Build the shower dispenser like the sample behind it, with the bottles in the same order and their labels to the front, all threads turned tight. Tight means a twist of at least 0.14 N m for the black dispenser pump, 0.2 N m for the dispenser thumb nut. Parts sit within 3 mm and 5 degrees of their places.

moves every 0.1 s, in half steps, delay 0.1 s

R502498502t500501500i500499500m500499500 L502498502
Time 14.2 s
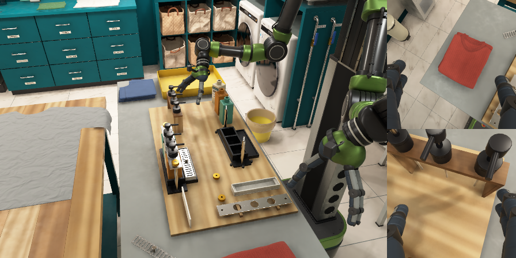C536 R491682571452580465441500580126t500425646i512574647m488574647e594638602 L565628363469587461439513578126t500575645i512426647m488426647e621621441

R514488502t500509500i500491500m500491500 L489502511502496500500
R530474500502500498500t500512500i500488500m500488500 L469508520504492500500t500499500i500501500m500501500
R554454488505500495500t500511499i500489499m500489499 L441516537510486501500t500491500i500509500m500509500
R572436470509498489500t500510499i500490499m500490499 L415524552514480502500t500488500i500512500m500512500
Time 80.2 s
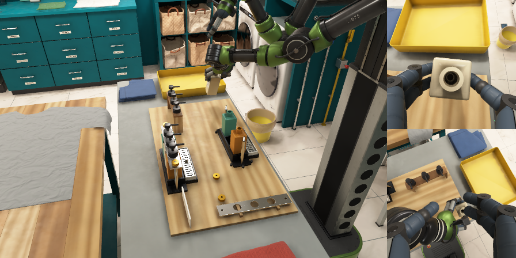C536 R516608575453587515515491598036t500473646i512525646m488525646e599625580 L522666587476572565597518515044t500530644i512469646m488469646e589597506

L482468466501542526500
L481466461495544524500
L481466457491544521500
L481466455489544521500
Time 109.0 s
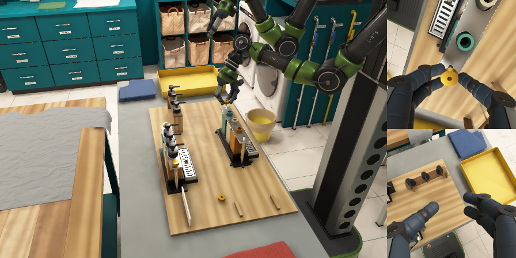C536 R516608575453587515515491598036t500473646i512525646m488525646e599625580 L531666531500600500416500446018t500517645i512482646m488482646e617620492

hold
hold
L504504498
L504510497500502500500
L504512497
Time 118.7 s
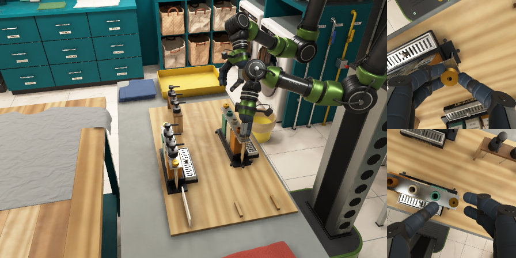C536 R532648529470594486444495583036t500473646i512525646m488525646e614628574 L543671476500600503469503405017t500517645i512482646m488483646e632627473

R502556504515520463500
R502556504514520465500 Lt500494499i500506498
R502554504514520467500
R502544504511516473500
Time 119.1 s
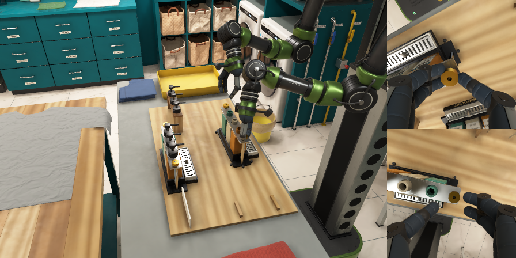C536 R532656529486599494452498587036t500473646i512525646m488525646e610627573 L543671476500600503469503405017t500517645i512483646m488483646e632627473

R504532502509512479500
R502518502
hold
R502502500500502498500
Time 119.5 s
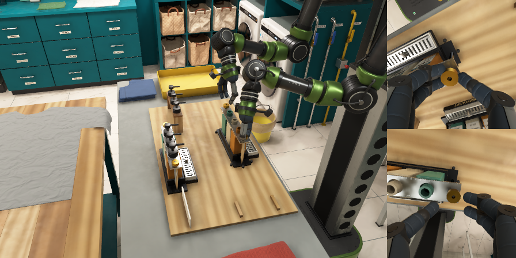C536 R532662530499600500458500591036t500473646i512525646m488525646e606626571 L543671476500600503469503405017t500517645i512483646m488483646e632627473

R502500500
hold
hold
R502506500500494500500 L502500500498500500500t500491496i500508497m500509497
R502512500500488500500 L502500500496500500500t500490496i500509497
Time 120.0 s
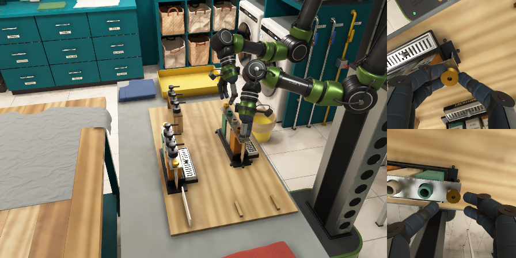C536 R532663530500600500459500591036t500473646i512525646m488525646e606626571 L543671476500600503469503405017t500517645i512483646m488483646e632627473

R500518502500482500500 Lt500489496i500510497m500511497
R500520502500478500500 L502498502496500502500t500492497i500508497m500509497
R500522502500476500500 Lt500490497i500509497m500510497
R500522502498476500500t500504500i500496500m500496500 Lt500491497i500508498m500509497
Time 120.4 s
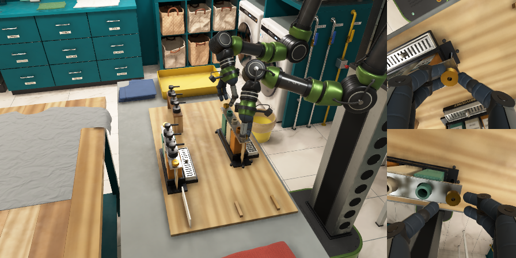C536 R532666530500600500452500588036t500473646i512525646m488525646e605626571 L543671476500600501469501405016t500516645i512483646m488484646e632627474

R500524502500482500500t500508500i500493500m500493500 L500498500498500500500m500508497
R500524502500488500500t500508498i500494499m500494499 Lt500491497i500507498
R502518500t500503500i500498500m500498500 Lt500492497
R502510500500506500500t500504500i500496500m500496500 L502500500500506500500
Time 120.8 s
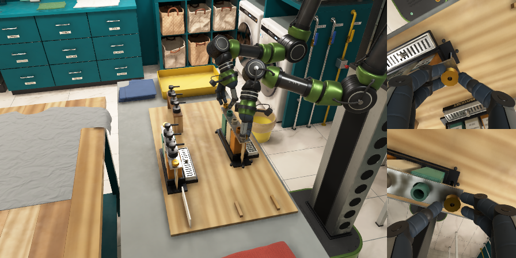C536 R532669531500600500442500582024t500479645i512520646m488520646e604625571 L543671476500600500469500405016t500517645i512483646m488484646e632627474

R502504500500544500500t500499501 L500498500500532500500t500490496i500508497
R500500500500588500500t500501500i500499500m500499500 L500498500500564500500t500489496i500509497m500509497
R502498500500620500500t500512495i500493497m500493497 L500496500500588500500t500493498i500506498m500506498
R502498500500636500500t500523490i500485494m500485494 L502496502500598502500m500507498
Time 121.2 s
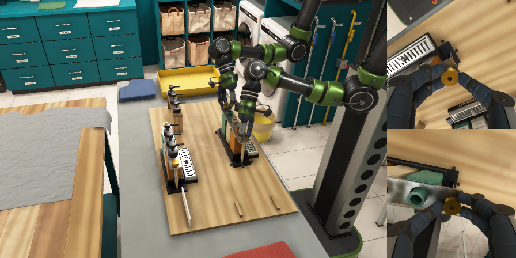C536 R531671531500600501466500594020t500480645i512517646m488518646e609627572 L543671476501600500450501413015t500516645i512483646m488484646e636628473

R502498500500640502500t500526486i500482492m500482492 L502496502500602502500
R500496502500642502500m500485494 L502496500500604502500
R500496502500642504500t500525488i500482493m500484494 L502496500500606502500t500491497i500507498
R500496502498634504500t500518492i500486495m500488496 L502498500500600502500t500493497i500505498m500506498
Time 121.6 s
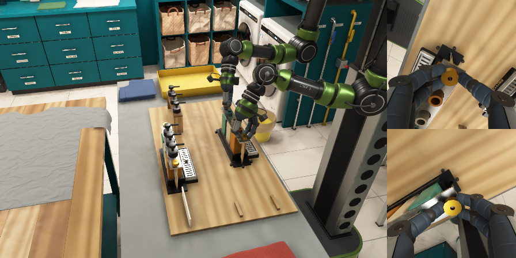C536 R531671531502600501542498591014t500484644i512515645m488514645e620628575 L543671476501600500411501454016t500517645i512484646m488484646e643628471

R500494502497600506500t500506498i500495499m500496499 L502498500500574502500t500498499i500501499m500502499
R502496502498550504500t500499500i500501500m500501500 L502498500500536502500t500501500i500499500m500499500
R502496502500482502500t500498500i500502500m500502500 L502498498500474502500t500502500i500497500m500498500
R502498500500422502500t500498499i500503499m500502499 L502498498502420500500t500503500i500496500m500497500
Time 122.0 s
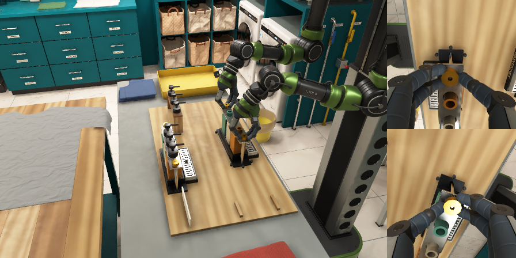C536 R531671531501600500580500560016t500482644i512516646m488515645e623629576 L543671476500600500401500489018t500518645i512483646m488483647e645628470

R502498500500382500500 L502498498500382500500t500504500i500495500m500496500
R502498498498364502500i500501500m500501500 L500498500500364500500i500498500
R500498498498358502500 L500498500498358502500t500502500i500499500
R500498498498356502500 L500498500498356502500m500498500
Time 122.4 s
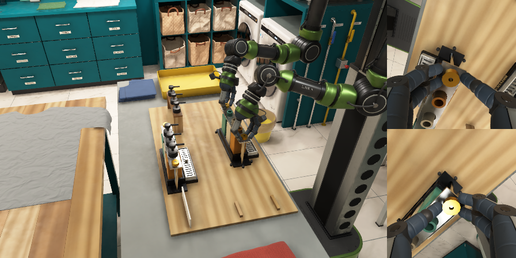C536 R532671531501600501540499591021t500479644i512518645m488517645e619628575 L543671476501600501419502441026t500522645i512479646m488479647e641628471

R502496498498356500500t500501500 L502498500498356502500i500499501
R502496498498362500500t500500502i500499502m500499502 L502496498498362502500t500496500i500503501m500505500
R502496500496398498500t500496502i500498502 L502496498496398500500t500495500i500504500m500505500
R502496500498448498500t500498501i500501501m500502501 L502496498498448500500t500495500i500505500m500505500
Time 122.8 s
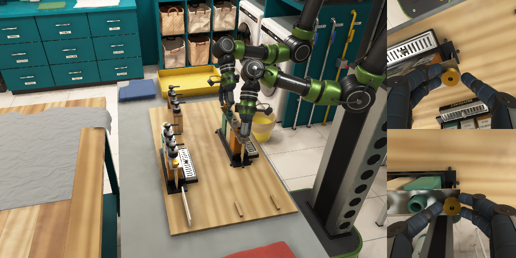C536 R532671531499600501464499593021t500479644i512518646m488517646e608626572 L543671476500600501485501401026t500522645i512479647m488479647e630626474

R504498500498518498500t500512496i500491497m500492497 L502498500498518500500t500496499i500504499m500503499
R504498498500578500500t500524490i500483493m500483493 L502498500500578500500t500489496i500509497m500509497
R504500498500618500500t500529485i500477489m500477489 L502500500500618500500t500489495i500510496
R502498500500636500500t500526487i500480491 L502498500500636500500i500509497
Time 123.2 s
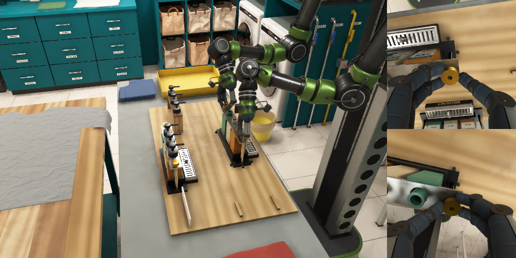C536 R532671531500600500465500594014t500483644i512514645m488515645e609627572 L543671476500600500484500401016t500517645i512483646m488485646e631627474

R502496500500644500500t500524488m500479491 L502498500500642502500t500490496i500509497m500508497
R502496500500646502500i500481492 L502498500500644502500t500487494i500511496m500510496
R502496500500646504500 L504498500500644502500t500484493i500513495m500512495
R502496500498638504500t500518492i500486494m500485494 L502496500500638504500t500488495i500510497m500509497
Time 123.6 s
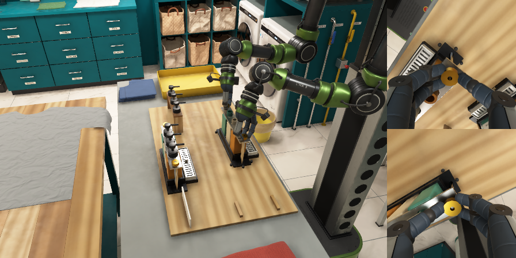C536 R531671531501600501531498595013t500483643i512513645m488514645e617628575 L543671476502600501426502433015t500516644i512484646m488485646e639628472

R500496500497602506500t500506498i500495498m500495498 L502496498499602506500t500496499i500503499m500503499
R500496500498552504500t500499500i500501500m500501500 L502496498499552506500t500501500i500499500m500499500
R500498498498482504500t500498500i500502500m500502500 L502498498500482504500t500502500i500497500m500498500
R502498498500424502500t500498500i500503500m500502500 L502498496500422500500t500503500i500496500m500496500
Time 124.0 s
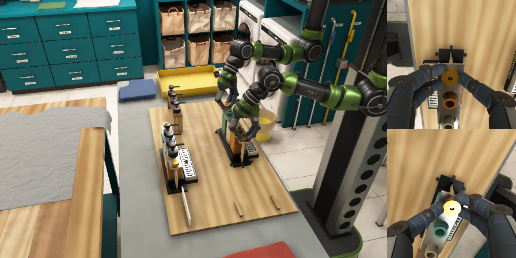C536 R531671531501600500579499561016t500482644i512514645m488515646e623629576 L543671476501600500401501487017t500518645i512483646m488484646e645628470

R502498498500384502500 L502498498500384500500
R502498498500366500500m500501500 L500498498500364502500
R500498498498358500500 L500498498498358502500
R500496500496356500500t500501499 L498496500498356502500
